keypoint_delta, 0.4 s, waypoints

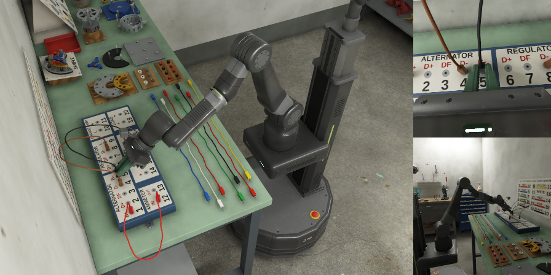R -306 1081 838, -65 70 -29, -41 0 91, 11. Base. Camera 1146, -1 74 67, 100 1 0

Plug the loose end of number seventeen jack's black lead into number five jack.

R497513499498502512506502492 B500500500
